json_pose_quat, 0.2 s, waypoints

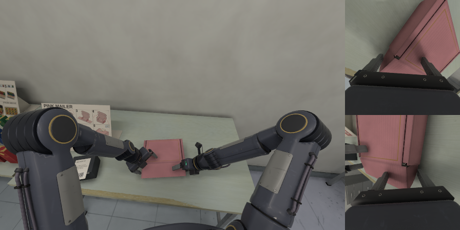R 418 -103 52, 27 56 -78, 12 -83 -55, 81. L 460 73 66, 20 -32 -92, 49 -79 38, 107. Base. Camera 55 -11 758, 75 -10 -66, -13 -99 0
{"right": {"position": [0.418, -0.103, 0.052], "rotation": [0.293, -0.944, -0.017, -0.150], "gripper": 0.081}, "left": {"position": [0.460, 0.073, 0.066], "rotation": [0.186, 0.943, 0.269, 0.055], "gripper": 0.107}, "base": [0.000, 0.000, 0.000]}

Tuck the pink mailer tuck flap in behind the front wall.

{"right": {"position": [0.420, -0.104, 0.048], "rotation": [0.282, -0.945, -0.019, -0.166], "gripper": 0.080}, "left": {"position": [0.458, 0.073, 0.061], "rotation": [0.169, 0.947, 0.271, 0.048], "gripper": 0.106}}
